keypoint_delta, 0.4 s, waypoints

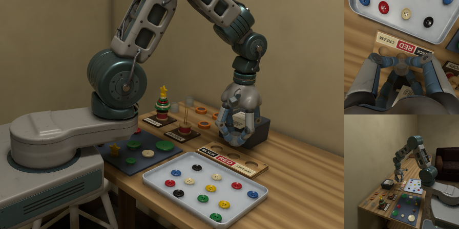R 214 477 977, 1 100 0, -37 0 93, 30, tips 0 -24 157, 24 0 157, 0 25 157, -25 0 157. Base. Camera 560, 3 40 92, 100 -6 0

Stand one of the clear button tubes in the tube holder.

R499548500496499515506499488t500509496i485500493m500484492r514500494 B500500500
